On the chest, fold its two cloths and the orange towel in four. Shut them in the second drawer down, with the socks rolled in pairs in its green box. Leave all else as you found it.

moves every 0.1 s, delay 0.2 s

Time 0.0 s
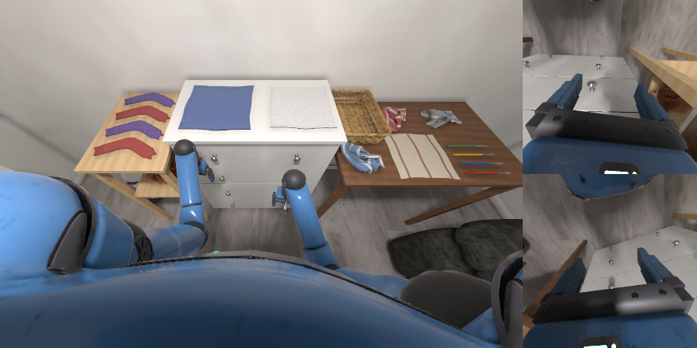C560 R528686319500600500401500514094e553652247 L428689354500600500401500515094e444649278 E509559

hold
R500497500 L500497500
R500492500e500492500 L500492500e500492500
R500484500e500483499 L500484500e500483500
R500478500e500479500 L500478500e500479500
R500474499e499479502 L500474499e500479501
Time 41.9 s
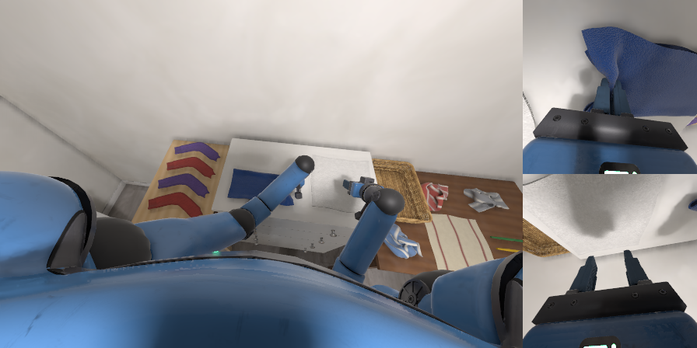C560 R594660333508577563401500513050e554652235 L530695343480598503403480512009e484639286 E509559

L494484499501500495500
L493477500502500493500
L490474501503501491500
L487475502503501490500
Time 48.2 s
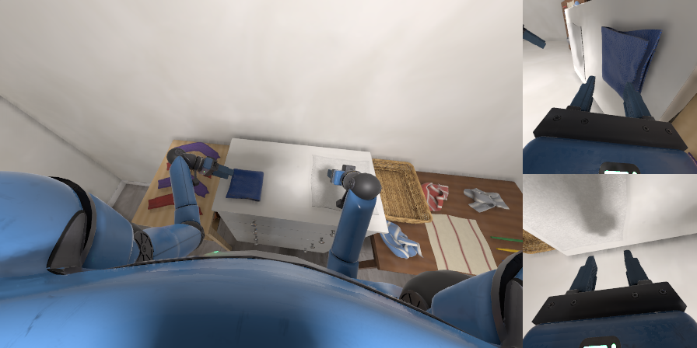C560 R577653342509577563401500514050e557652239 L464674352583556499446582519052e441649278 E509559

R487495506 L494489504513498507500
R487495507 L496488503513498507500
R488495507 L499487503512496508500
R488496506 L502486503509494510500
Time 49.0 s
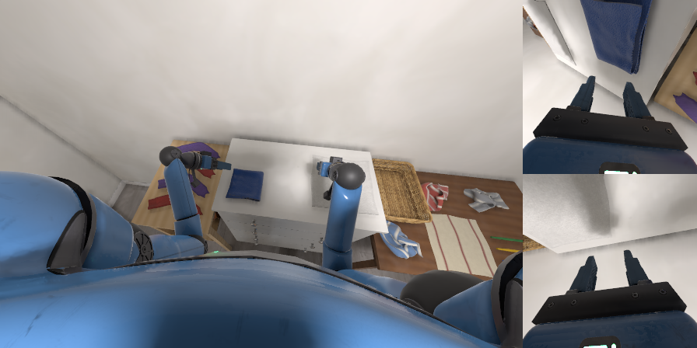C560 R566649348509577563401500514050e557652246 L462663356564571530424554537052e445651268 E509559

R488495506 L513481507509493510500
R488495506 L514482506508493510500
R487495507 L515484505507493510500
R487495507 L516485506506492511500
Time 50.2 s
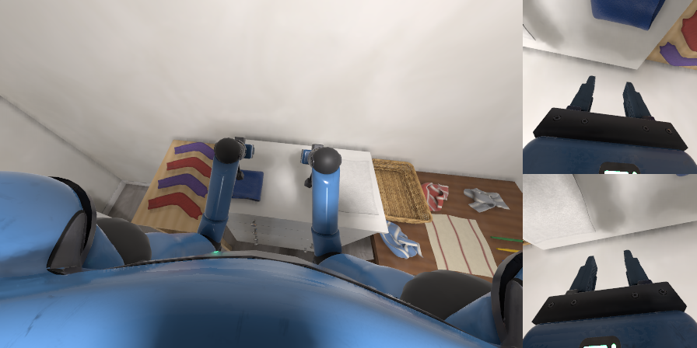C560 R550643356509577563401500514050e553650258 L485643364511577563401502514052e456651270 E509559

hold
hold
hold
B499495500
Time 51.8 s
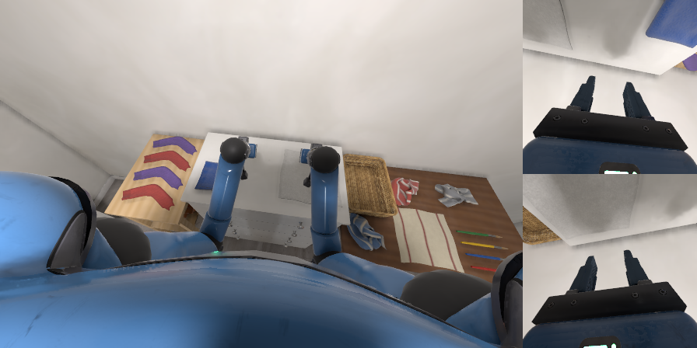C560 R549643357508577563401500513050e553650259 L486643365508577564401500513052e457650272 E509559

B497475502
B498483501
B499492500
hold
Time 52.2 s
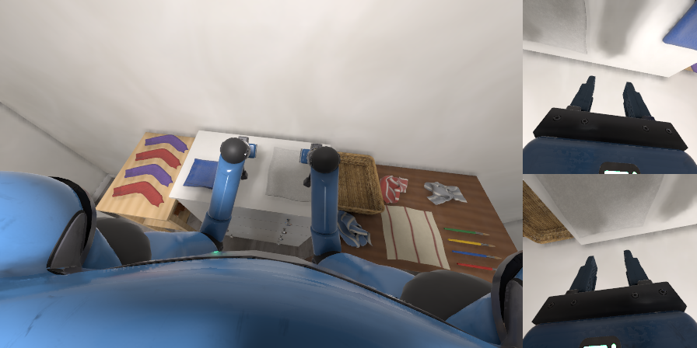C560 R548643357508577563401499513050e550650260 L486643365508577564401500513052e455650272 E509559

hold
hold
hold
hold
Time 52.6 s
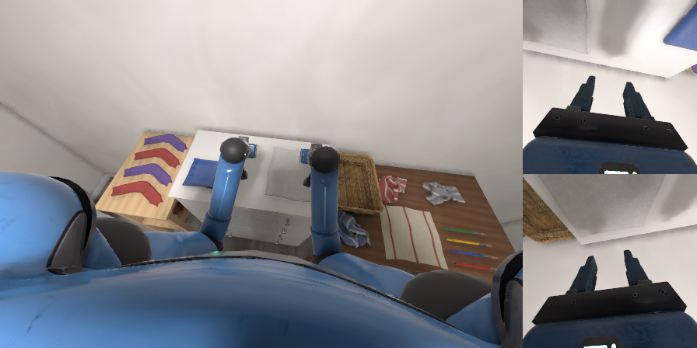C560 R549643356509577563401500513050e554650259 L487643365508577564401500513052e458650272 E509559

hold
hold
hold
hold
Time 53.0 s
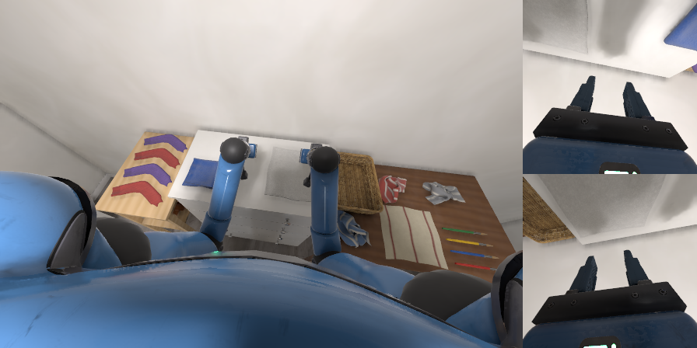C560 R549643356508577563401500513050e552650259 L486643365508577564401500513052e457650272 E509559

R499503500 L499503500
R500509500e500509500 L500509500e500509500
R501516499e500518501 L501516500e501518501
R501522500e500522500 L501521500e500522500
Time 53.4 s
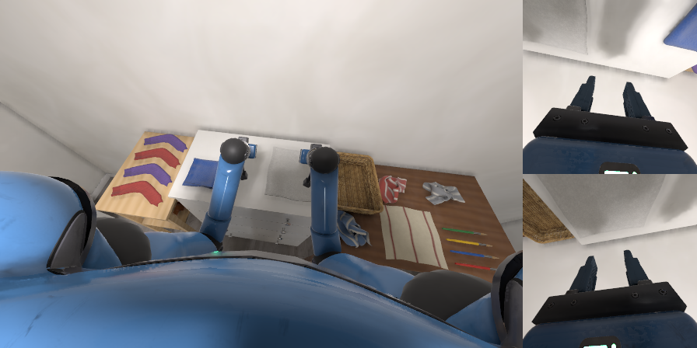C560 R549644356509577563401500513050e553650259 L486644365508577564401500513052e458650271 E509559

R500526501e501522497 L500525500e499521497
R500524500e500521498 L500524500e499521497
R500521499e500521499 L500521500e500520499
R500519499e500520500 L500519499e500520500
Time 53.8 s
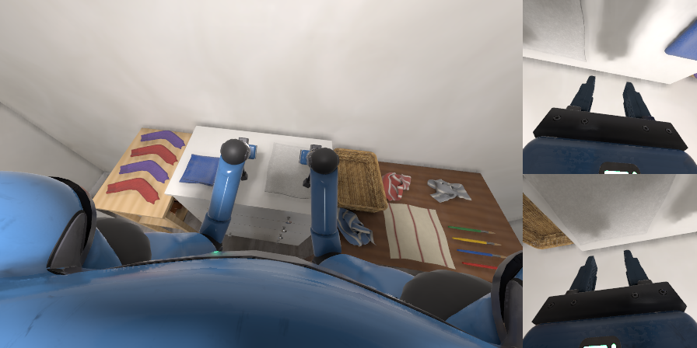C560 R549645356509577563401500513050e553649258 L486645365508577564401500513052e457649271 E509559

R500519500e500520500 L500520499e500520500
R500519500e500520501 L500519500e500520500
R500520500e500520500 L500519500e500520501
R500519500e500520500 L500519500e500520500
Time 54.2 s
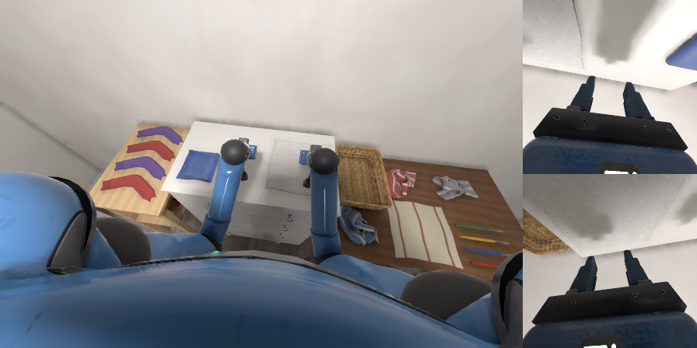C560 R549645356509577563401500513050e553650258 L486645365508577564401500513052e457651270 E509559

R500516500e500519502 L500516500e501519502
R500510500e499516505 L500510500e502516505
hold
hold
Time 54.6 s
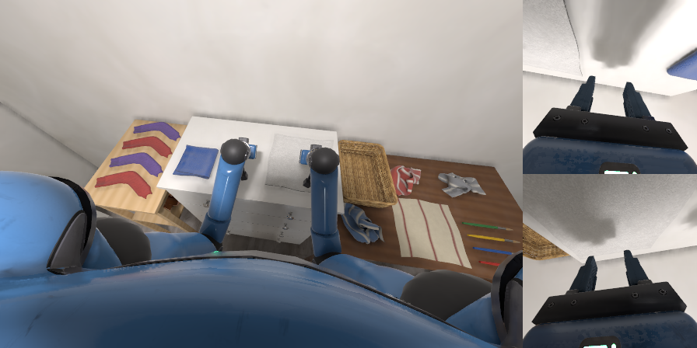C560 R549644356509577563401500513050e553649258 L486644365508577564401500513052e457649271 E509559

hold
hold
hold
R507500505498500500500 L509501505498500500500
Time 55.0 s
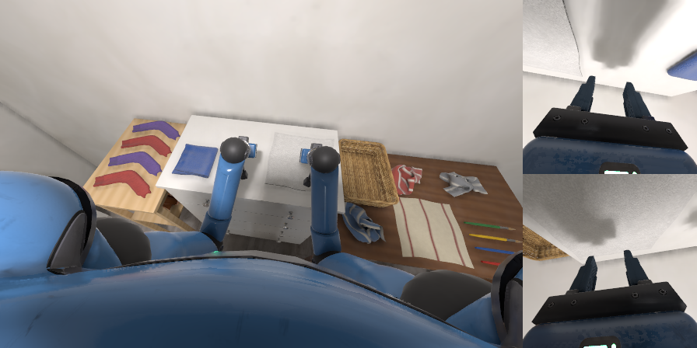C560 R549643357509577563401500513050e553650259 L486643365508577564401500513052e458650272 E509559

R515501511496500501500 L519501511496500501500
R524503518494500501500 L528502519494501501500
R530504522492500501500 L535504524492501501500
R530504524491501501500 L536505525491500501500
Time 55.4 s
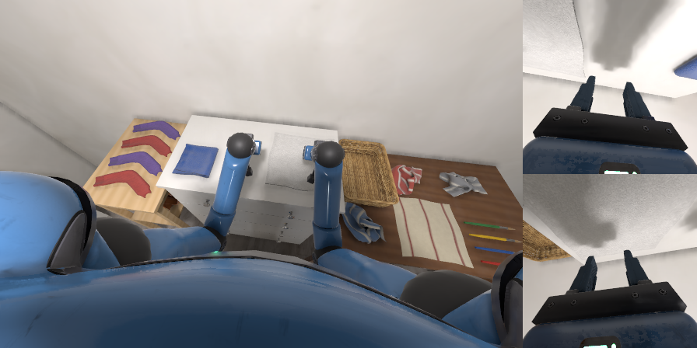C560 R555644361508580559401500513050e555648266 L494644370508580559401500513052e463648280 E509559

R528505525491501501500 L533505525491500501500
R526506525491500501500 L530505526491501501500
R523506525491500501500 L528506526491501501500
R521507526492501501500 L525507526491501501500
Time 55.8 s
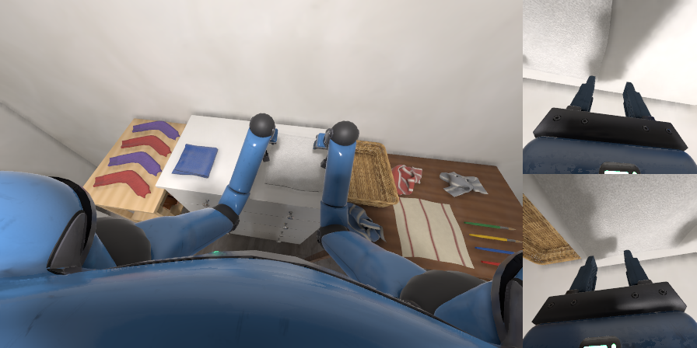C560 R568646372507588547401500514050e559642280 L509646381506588547401500513052e473639295 E509559

R520508527492501501500 L522508527491501501500
R518510528492500501500 L519510529492501501500
R515512528493500501500 L516513530493500501500
R513517528493500501500 L513517529494500500500
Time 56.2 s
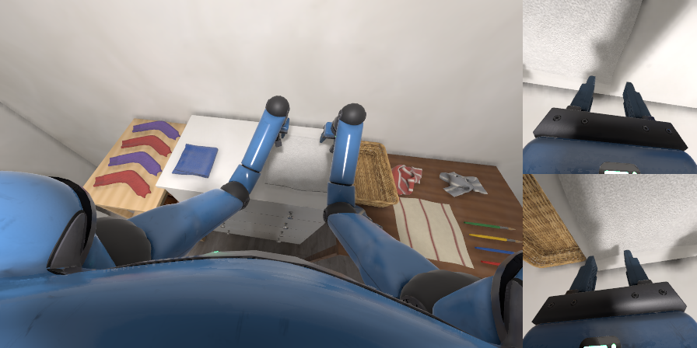C560 R576650383506593536401500515050e563635291 L518649392505593536401500515052e479630306 E509559

R512521527494500501500 L512521527494500500500
R509519523496500501500 L509521523495500500500
R506515517497500500500 L506516517497500500500
R503509509 L502508509
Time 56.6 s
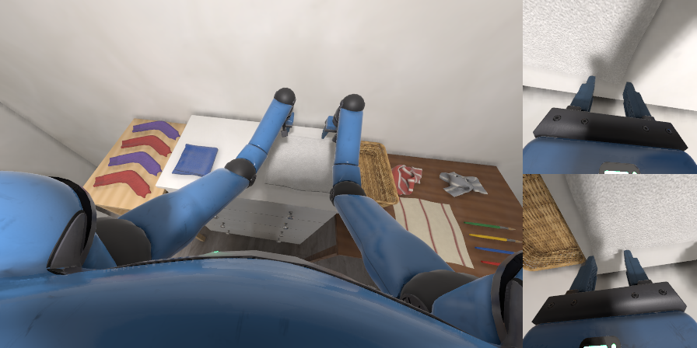C560 R582659396503597525401500514050e567622305 L525659405503597525401500515052e485611320 E509559

L500502503
hold
hold
hold
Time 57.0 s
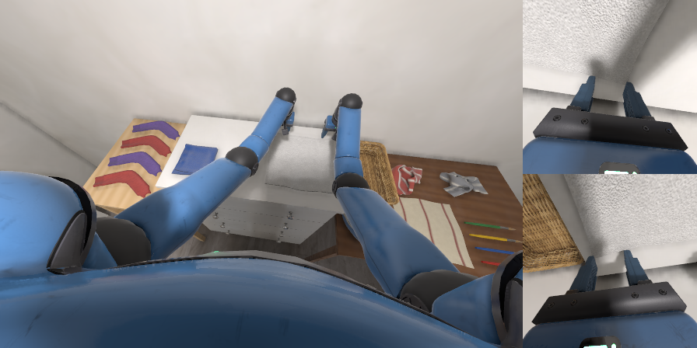C560 R583661399504597524401500515050e568619307 L525661408503597524401500514052e486607323 E509559

hold
R502504500 L500504500
R503507500500500501500 L500507499
R503509499 L500509499499500500500
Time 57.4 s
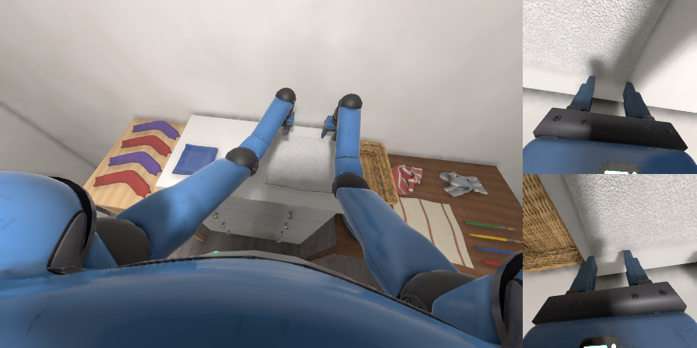C560 R583662399504597524401500515050e568619307 L525662408504597524401500515052e486608323 E509559

R503508499 L501508499
R502505499 L501504500
hold
L500499500500500500497
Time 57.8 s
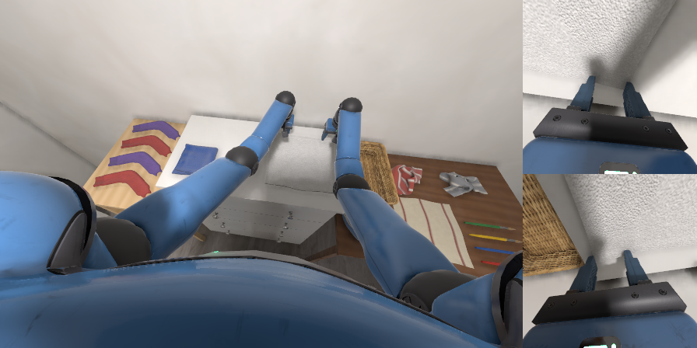C560 R585665399503597524401499515050e569619307 L525665408504597523401500514052e486607323 E509559

R500499500
hold
hold
hold
hold
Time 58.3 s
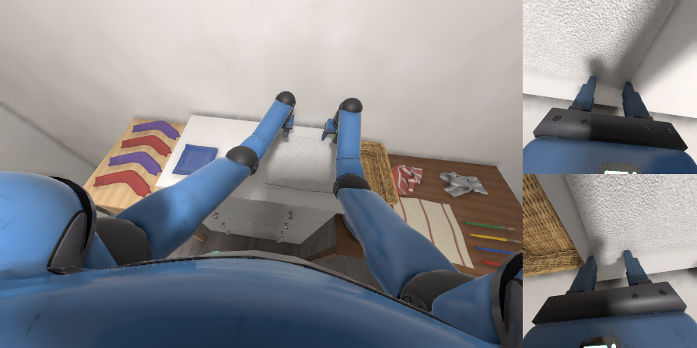C560 R585665399503597524401500515050e569619307 L526665408504597523401500514049e486607323 E509559

R500500500 L500501500
R500502500 L500502500
R500503500 L500502500
R500503500 L500502500
R500503501 L500503501
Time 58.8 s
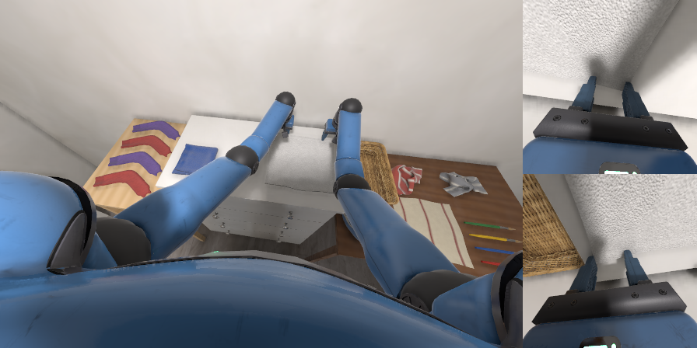C560 R585666399503597524401500515050e569619307 L526666408504597523401500515049e486606323 E509559

R500503501
R500504501
hold
R500504501500500500493 L500503501500500500495
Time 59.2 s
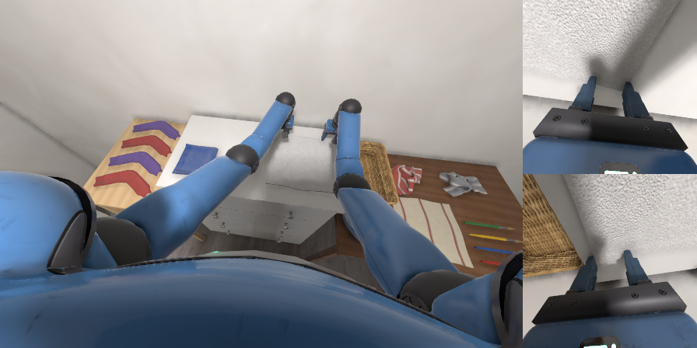C560 R585666399503597524401499515050e569619308 L526666408504597523401500514049e487606324 E509559

hold
L500504501
hold
hold
R501505500
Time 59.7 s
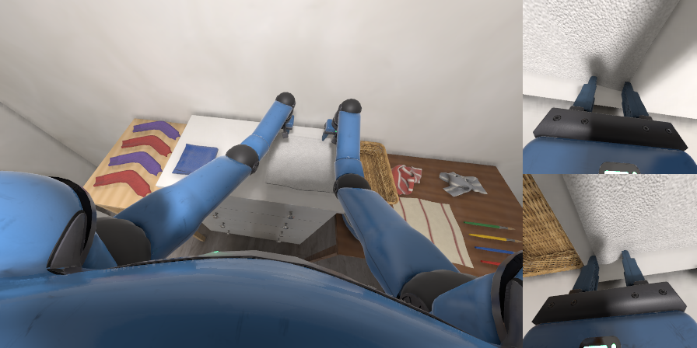C560 R585666400503597524401499514043e569619308 L526666409504597524401500515044e487606324 E509559

R500505500499500500496 L500504501500500500494
R499505501
R499505501500500500494 L501504500500500500495
R499505501 L502504500
R499506500499501500495 L502504500500500501495
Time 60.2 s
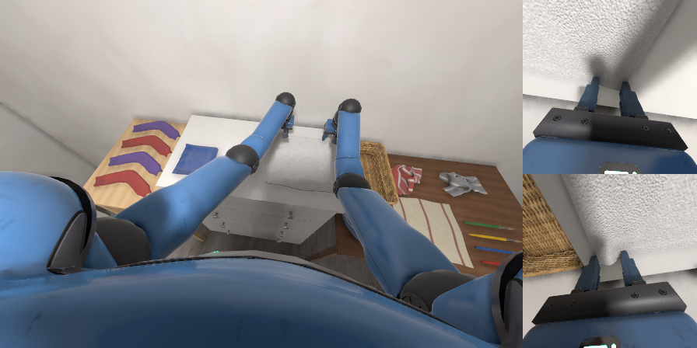C559 R585666400503597524401499514039e569619308 L526666409504597524401500515038e487606324 E509559

R498506500 L502505500
R498505500499500500494 L502505500499501500494
L503505500
R499506501500500500495 L502505501500500500495
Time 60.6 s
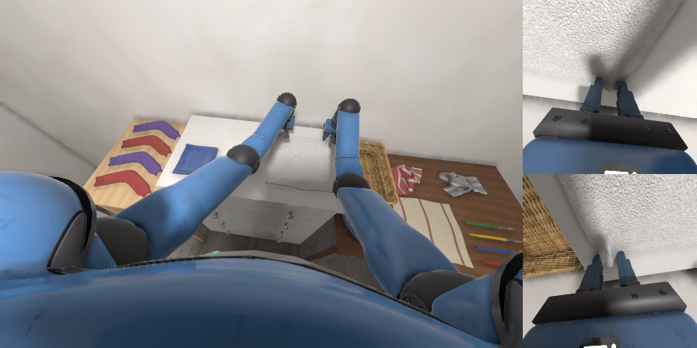C559 R584666400503597524401499515029e569619308 L527666409503597524401500514029e487606324 E509559

R498506501 L502504500
R499505500499500500495 L501505500499500500495
R498505500 L501505500
R499506500499500499495 L501505500500500501495
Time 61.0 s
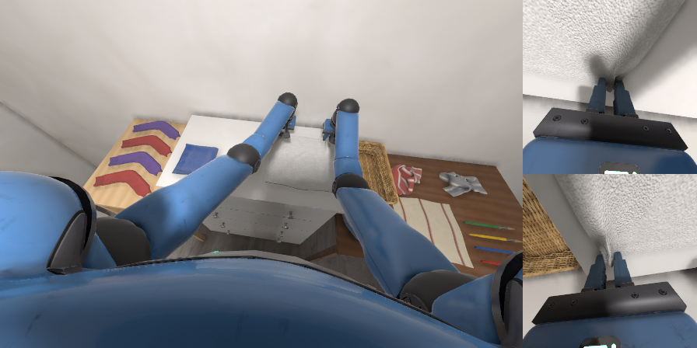C559 R583666400503597525401499515014e568619308 L528666408504597524401500515015e488604325 E509559

R498506500 L502505500
R499505500500500500495 L501505500499500500495
R498505500 L502505500499500500495
hold
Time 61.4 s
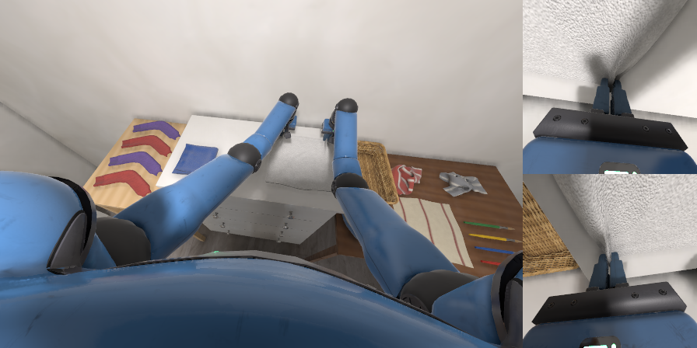C559 R582666400504597524401500515009e568619308 L529666408503597524401500515010e489604325 E509559

hold
R500506500
hold
R500505500
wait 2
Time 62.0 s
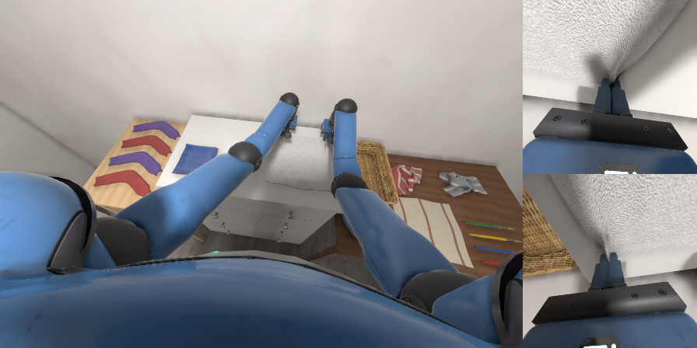C559 R582666400504597525401500515005e567619308 L529666408503597524401500515007e489603325 E509559

R500499500 L500499500501500500500
R499492499501500500500 L500492499502500499500
R499482497503500500500 L500482498503499499500
R499474494505500499500 L499474495505499499500
R499471491507500499500 L498472489507500499500
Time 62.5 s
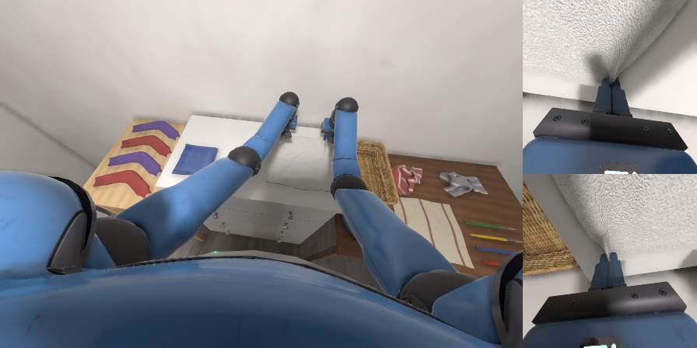C560 R581664399503597526401500515005e567620306 L529664407504597526401500515007e488606322 E509559

R498473488508500499500 L498473486508500499500
R498476486508500499500 L498476485509500499500
R498480485509500498500 L497480485510500499500
R498482485510501498500 L497483485510500499500
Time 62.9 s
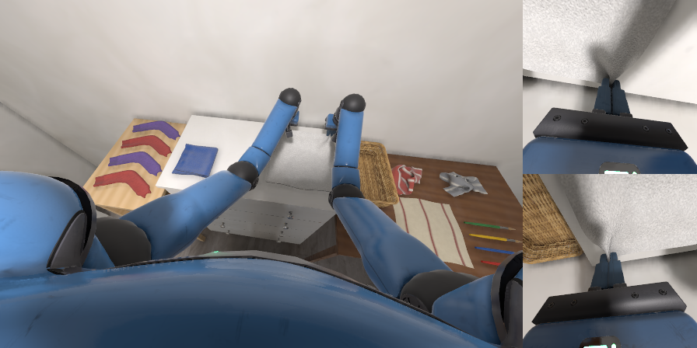C560 R581652395505593536401500514005e566626302 L529651403506593536401500514007e486616316 E509559

R497483484511500499500 L497484483511500498500
R496485482511500498500 L497485482511500498500
R496487481511500498500 L497486481511500499500
R496489480511500498500 L497489480511500499500
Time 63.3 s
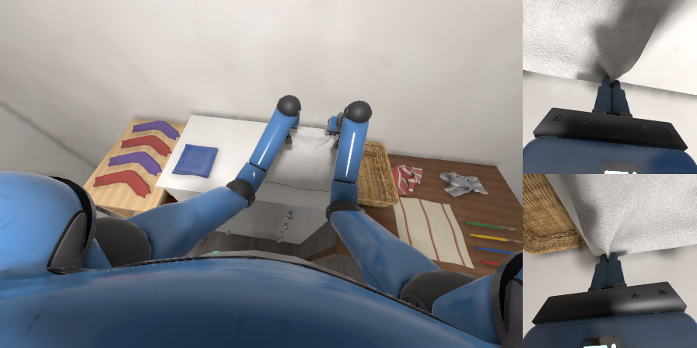C560 R579644388507586551401500515005e565634292 L527644395508586551401501515007e484627306 E509559

R496492480511500499500 L496492480511500498500
R496493480511500499500 L496493479511500498500
R496493478511500498500 L496494478512499499500
R496494477512500498500 L497495477512499499500
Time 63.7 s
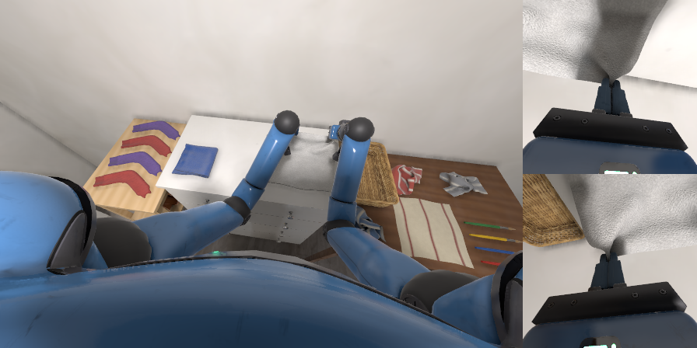C560 R577639379509576565401499515005e563642280 L526639387510575565401501515007e480636295 E509559

R496495477512500498500 L496495477511500498500
R496498477511500498500 L496497477510500498500
R495502478509500499500 L496502477510500499500
R495508478509500499500 L496508478509500499500
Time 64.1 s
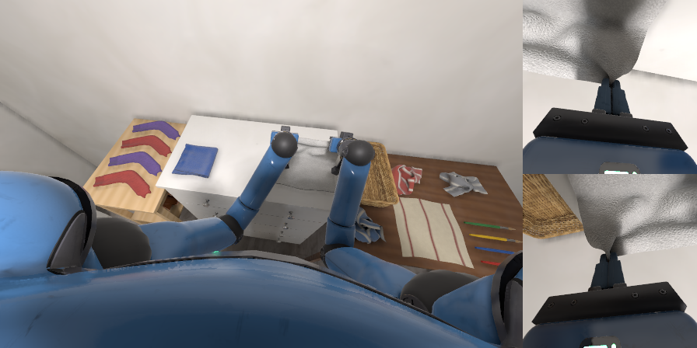C560 R576636369512563577401500515005e560649264 L524637376512563577401501514007e475644283 E509559

R495513477509500499500 L496514478509500499500
R495516478508500499500 L496517478508500499500
R496517478507500499500 L496517478507500499500
R497518479506500499500 L496518479505500499500
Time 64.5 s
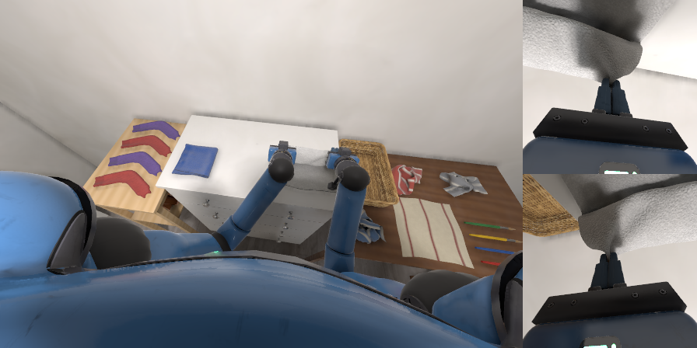C560 R573642358512550585401500515005e556652239 L522642365513550586401500515007e463650266 E509559

R497519480504500499500 L497519480504500499500
R497520481503500499500 L498520481504500499500
R497520482503500500500 L498520482503500500500
R498517486503500500500 L498516486502500500500
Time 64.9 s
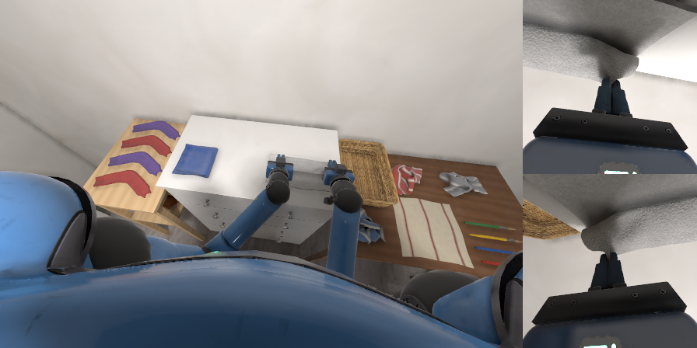C560 R572650349513544589401500515005e554651222 L521650356513543589401500514007e454652257 E509559

R499512490 L498512490
R499506495 L499507495501500500500
R500502499
hold
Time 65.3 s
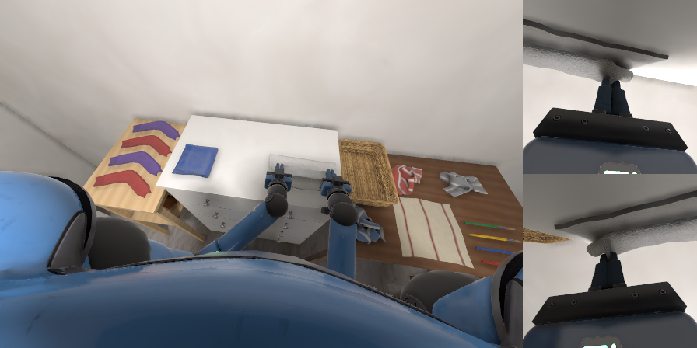C560 R571655344513542590401500515005e553649215 L520655351513541590401500514007e450652254 E509559

hold
hold
hold
hold
R500499498502500499510 L500499498501500499505
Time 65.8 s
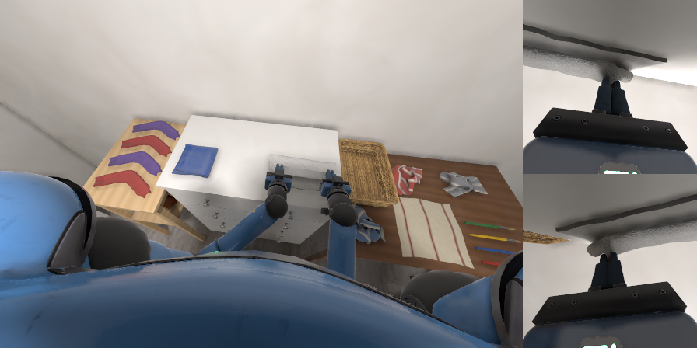C560 R571656344513542590401500515005e553649214 L520656351513541590401500514007e449652253 E509559

R500499496503500499519 L499498496502500499517
R500499493503500500500 L497498494
R502499490503500500533 L495499492502500500531
R504499487503500499500 L492499489503500500500
